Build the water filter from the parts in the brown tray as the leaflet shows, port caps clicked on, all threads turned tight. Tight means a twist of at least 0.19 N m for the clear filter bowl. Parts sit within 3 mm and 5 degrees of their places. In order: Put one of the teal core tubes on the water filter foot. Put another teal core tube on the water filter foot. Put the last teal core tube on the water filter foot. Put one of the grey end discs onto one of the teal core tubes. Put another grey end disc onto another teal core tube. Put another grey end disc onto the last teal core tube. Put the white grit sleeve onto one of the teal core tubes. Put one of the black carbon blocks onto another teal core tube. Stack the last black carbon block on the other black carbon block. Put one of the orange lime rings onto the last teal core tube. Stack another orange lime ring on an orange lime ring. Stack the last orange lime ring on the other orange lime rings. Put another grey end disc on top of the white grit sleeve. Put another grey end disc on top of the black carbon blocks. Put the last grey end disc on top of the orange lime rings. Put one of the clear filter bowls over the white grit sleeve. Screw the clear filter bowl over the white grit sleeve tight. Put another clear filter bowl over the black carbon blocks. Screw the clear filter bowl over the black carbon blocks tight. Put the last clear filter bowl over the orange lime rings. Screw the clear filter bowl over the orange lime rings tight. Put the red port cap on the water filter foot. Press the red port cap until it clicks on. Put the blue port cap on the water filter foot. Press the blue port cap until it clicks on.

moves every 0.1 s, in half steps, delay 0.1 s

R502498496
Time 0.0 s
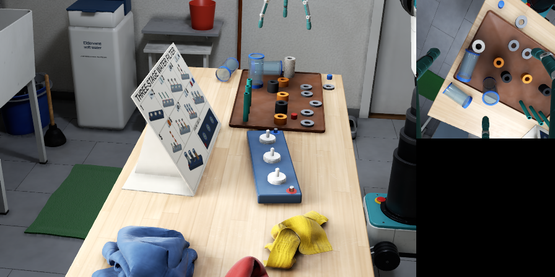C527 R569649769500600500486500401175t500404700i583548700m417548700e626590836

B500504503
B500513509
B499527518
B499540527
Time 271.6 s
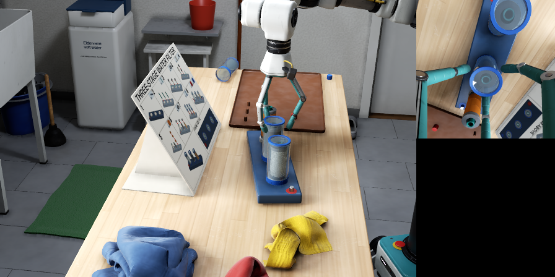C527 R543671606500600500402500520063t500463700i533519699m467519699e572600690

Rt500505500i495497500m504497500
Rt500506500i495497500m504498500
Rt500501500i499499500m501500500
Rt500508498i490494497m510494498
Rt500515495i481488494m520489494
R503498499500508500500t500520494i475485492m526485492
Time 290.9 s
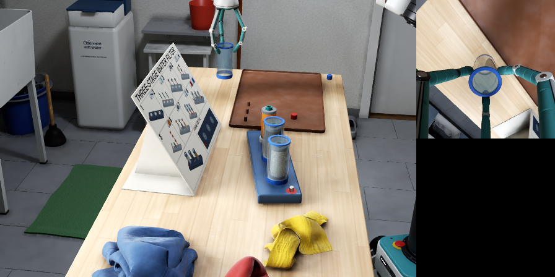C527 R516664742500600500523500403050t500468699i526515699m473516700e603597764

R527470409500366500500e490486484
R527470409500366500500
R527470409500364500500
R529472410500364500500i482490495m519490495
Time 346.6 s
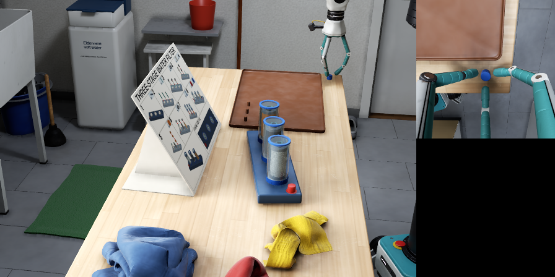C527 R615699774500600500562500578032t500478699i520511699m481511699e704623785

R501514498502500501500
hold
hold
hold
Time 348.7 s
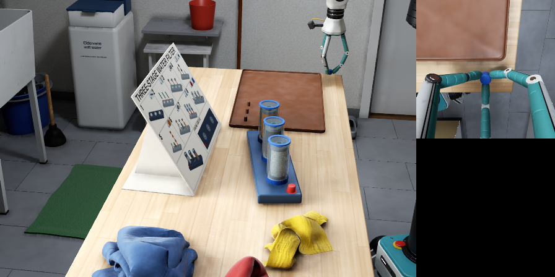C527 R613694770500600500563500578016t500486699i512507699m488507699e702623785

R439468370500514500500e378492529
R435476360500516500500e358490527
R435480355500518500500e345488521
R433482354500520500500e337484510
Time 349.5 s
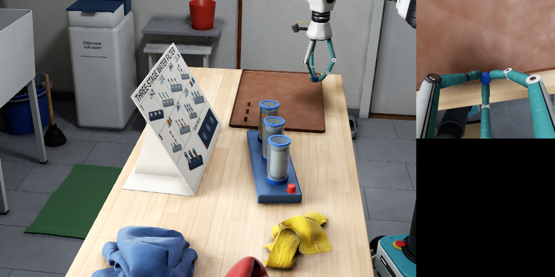C527 R592687730501600501575499566016t500486699i512507699m488507699e659619792

R435484355500520500500
R436484353500520500500
R436484353500520500500e338476421
R436484353499520502500
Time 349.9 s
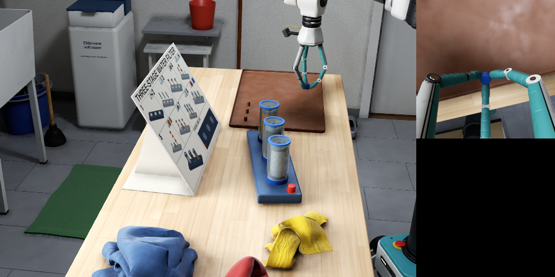C527 R581685709501600501582499557016t500486699i512507699m488507699e630616785

R435484355499520502500
R435484355499520502500
R435484355499520502500
R435484355499520502500e391484383
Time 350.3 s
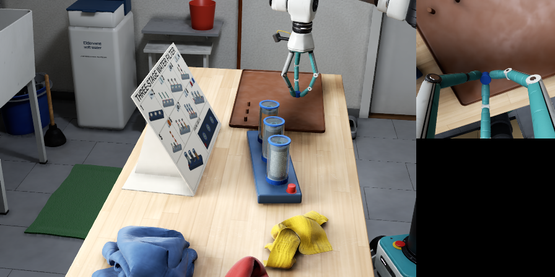C527 R570683687501600501587499548016t500486699i512507699m488507699e606613770

R435484355499520502500e402484379
R435484355499520502500e412482375
R438490359499518502500
R442498367499514502500
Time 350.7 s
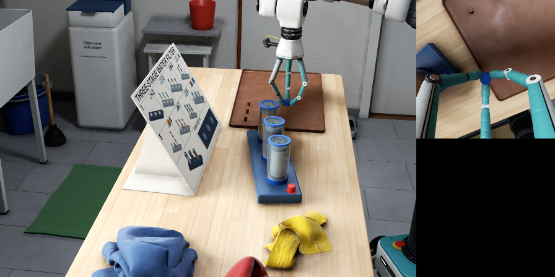C527 R559681665501600501592499539016t500486699i512507699m488507699e588610751

R452518390499510502500
R464534417
R477540450
R490536473
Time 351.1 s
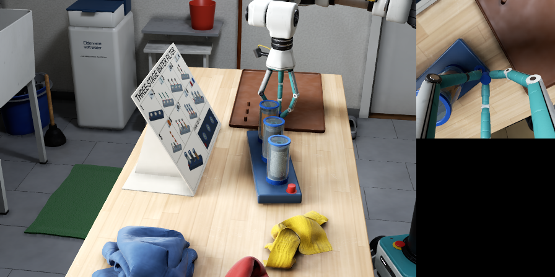C527 R551684649501600501594499534016t500486699i512507699m488507699e579610734

R498524490
hold
Rm506495498
hold
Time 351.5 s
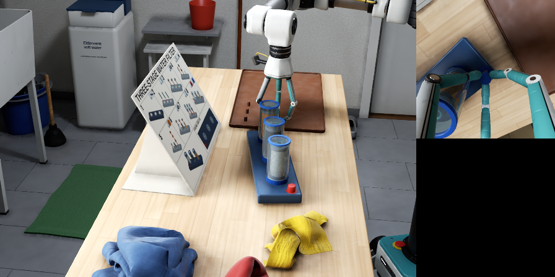C527 R550688647500600500594500534016t500486699i512507699m488507699e577612731

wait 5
R503498497
hold
hold
R503500499
R503504499
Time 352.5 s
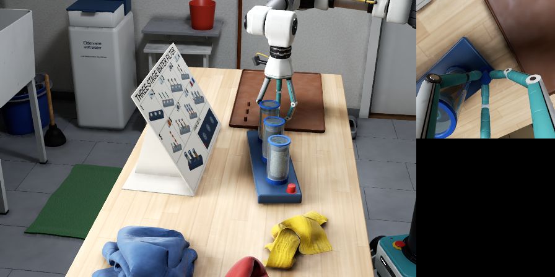C527 R550688647500600500594500534016t500486699i512507699m488506699e577613731

R503508499
R503512499m507497498
R503514499
R503514499
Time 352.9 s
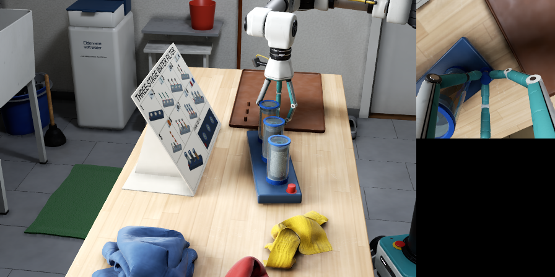C527 R550690647500600500594500534016t500486699i512507699m488507699e577613731

R503514499
R503514499
R503512497497500501500
R503512497
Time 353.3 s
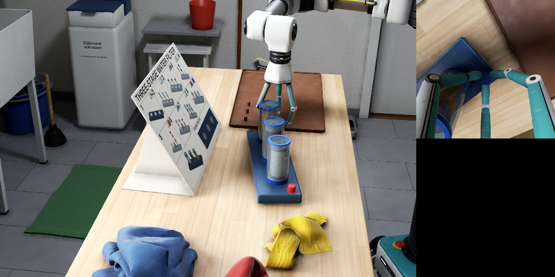C527 R550692647500600500594500534016t500486699i512507699m488507699e577614731

hold
R501504498500500500500
hold
hold
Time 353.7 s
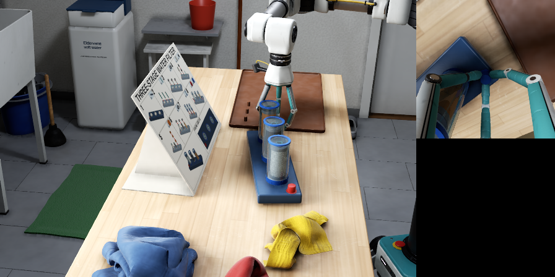C527 R550694647500600499594500534015t500486699i512507699m488507699e578615731

R503498499
hold
Rt500503499i495497498m505496498
Rt500501500i498499500m502499500
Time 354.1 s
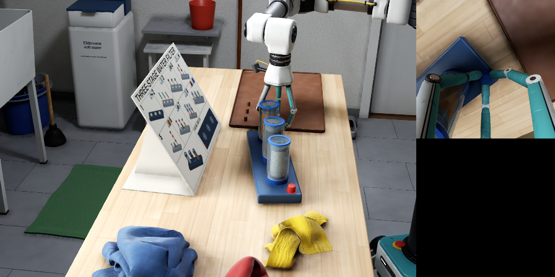C527 R550694647500600500594500534015t500486699i512507699m488507699e577615731

R503496499t500499500i501500500m500501500
Rt500499500i501501500m499501500
R503494499t500498500i502501500m498501500
R501488498t500498500i502501500m498501500
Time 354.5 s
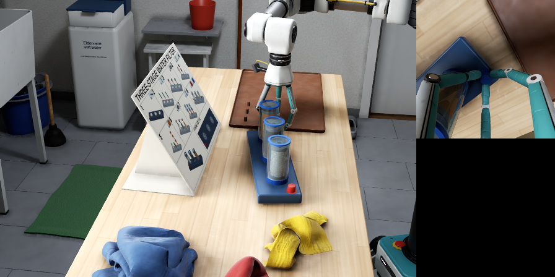C527 R550693647500600500594500534019t500484699i514508699m487508700e577615731

R501482498t500498500i503502500m497502500
R503474499t500498500m497502500
R503470497m498501500
R503474497
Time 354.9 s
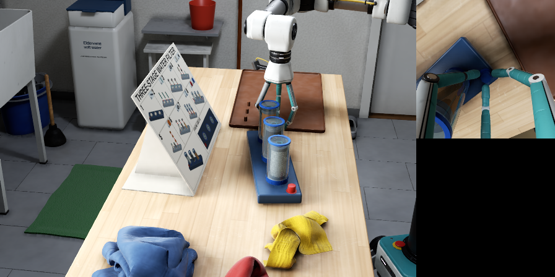C527 R550691647500600500594500534025t500481699i517510699m483510700e578615731

Rt500499500
R503492499
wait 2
Rt500504500i496498500m505497500
hold
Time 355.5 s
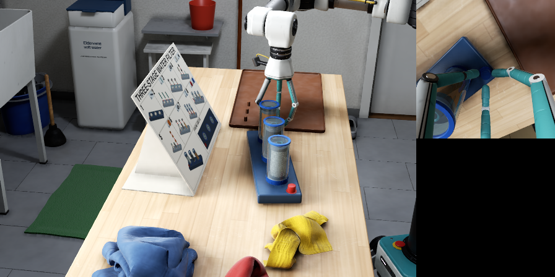C527 R550689647500600500594500534027t500480699i517510699m483510700e578613731

Rt500504500i496498500m505497500
Rt500504500i496497500m505497500
Rt500504500i496497500m505497500
Rt500504500i496498500m505497500
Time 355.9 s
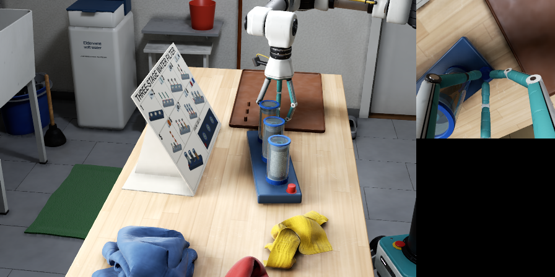C527 R550689647500600500594500534015t500486699i512507699m489506700e578613731

Rt500504500i496498500m505497500
Rt500504500i496498500m505497500
Rt500504500i496498500
Rt500504501i495497500
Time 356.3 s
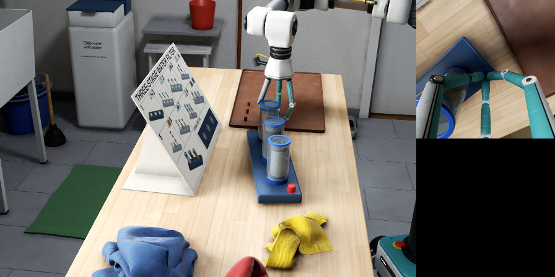C527 R550689647500600500594500534002t500491699i507504700m496503700e578613731

R503500499t500504500
R500504500t500502500i498499499
R500510500t500506498i492496497m508495497
R500512500
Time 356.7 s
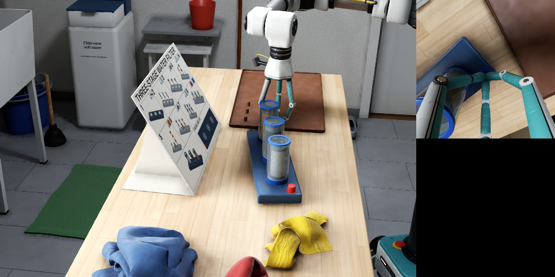C527 R550689647500600500594500534000t500493700i506503701m495503701e578613731

R503510499
R503506499t500505498
hold
hold
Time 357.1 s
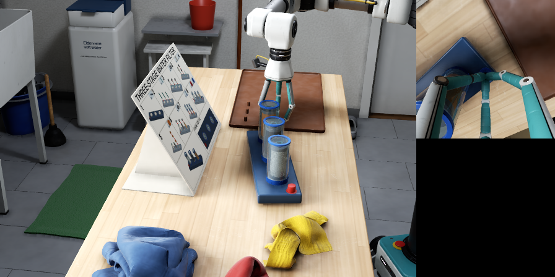C527 R550690647500600499594500534000t500494700i505503700m496502700e578614731

R503512499
R503520499
R503526499
R501532498i493496497m507497497
R501538498t500509496i488494495m512493495
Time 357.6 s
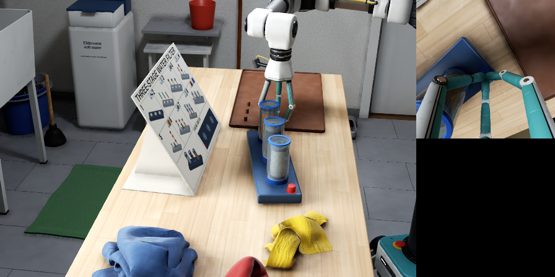C527 R550690647500600499594501534000t500494700i506502700m496502700e578614731

R501542498t500512495i484491493m516491493
R502542501503500499500i484491494
R502538501
R502522501
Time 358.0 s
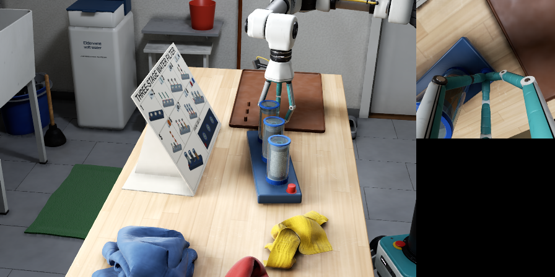C527 R550691647499600499594501534000t500495698i505502698m497503698e577615731

R502504501e501494503
R502500501
hold
R504500502
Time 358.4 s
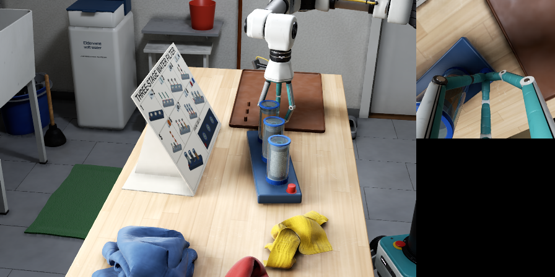C527 R550691647500600500594500534000t500495698i505502699m497502699e577614731

hold
hold
Rt500508497i488494495m512493495
R503498499t500496499i501501498m499501498
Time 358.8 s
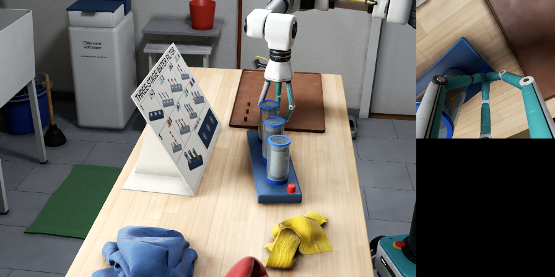C527 R550690647500600500594500534000t500494699i505502699m496502699e577613731

R503486499t500482501i515510500m484509500
R503470499t500478501i520513501m479512501
R503444499
R503422499
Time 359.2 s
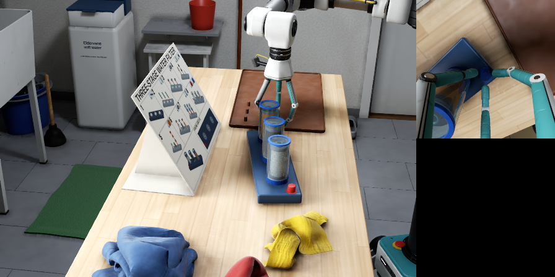C527 R550688647500600500594500534036t500474699i521512699m479512700e578613731

R503398499i502501500
R503378497
R504364500
R508360506
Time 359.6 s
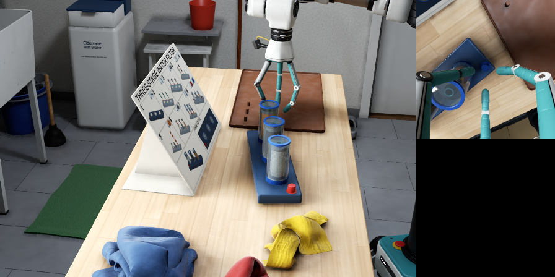C527 R550673647500600500594500534045t500471699i525514700m475514700e578607731

R520366524
R534378546
R548398568e535460563
R556418579e543468577
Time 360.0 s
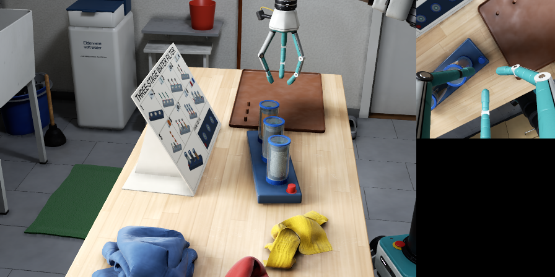C527 R553653651500600500594500534045t500471699i525514700m475514700e580598733

R554448578e542486577
R548478567e536502570
R534502545e524512549
R521514525
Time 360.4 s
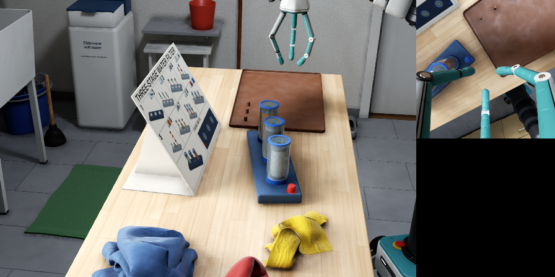C527 R561646663499600500594501534045t500471699i525514700m475514700e587595744

R511514510
R505510503
hold
hold
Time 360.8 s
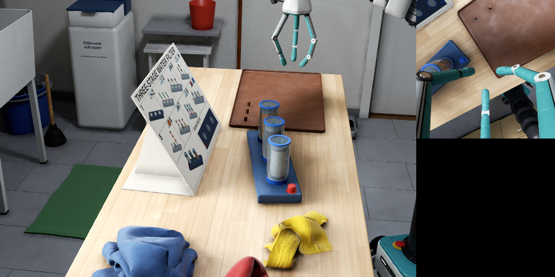C527 R562648665500600500594500534045t500471699i525514700m475514700e588596747

hold
hold
hold
hold
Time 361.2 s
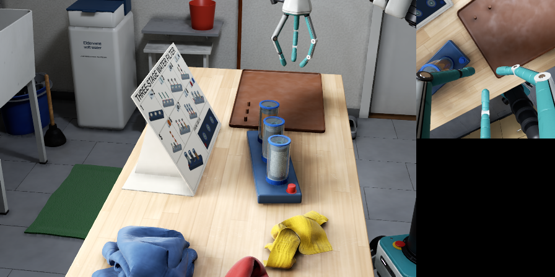C527 R563648665500600500594500534045t500471699i525514700m475514700e588596747

hold
hold
hold
hold
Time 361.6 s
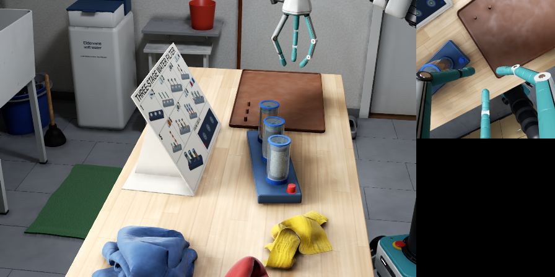C527 R562648665500600500594500534045t500471699i525514700m475514700e588596747

done
